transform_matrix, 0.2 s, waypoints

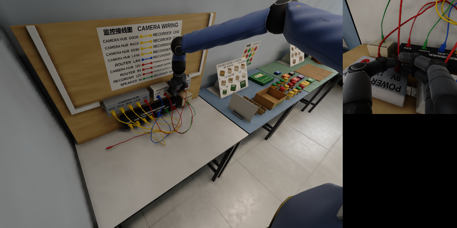R 879 -479 215, 18 -27 -94, 16 96 -25, 1, tips 0 -15 160, 15 6 161, -15 12 161. Base. Camera 288 185 822, 51 -53 -68, -68 -73 6
matrix: -0.970 0.159 0.183 0.879 0.105 0.956 -0.273 -0.479 -0.218 -0.245 -0.945 0.215; gripper: 0.001; thumb: 0.000 -0.015 0.160; index: 0.015 0.006 0.161; middle: -0.015 0.012 0.161
base: 0.000 0.000 0.000

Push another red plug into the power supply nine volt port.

matrix: -0.971 0.158 0.182 0.878 0.104 0.956 -0.273 -0.479 -0.217 -0.246 -0.945 0.215; gripper: 0.014; thumb: 0.000 -0.021 0.158; index: 0.015 0.019 0.159; middle: -0.015 0.021 0.159
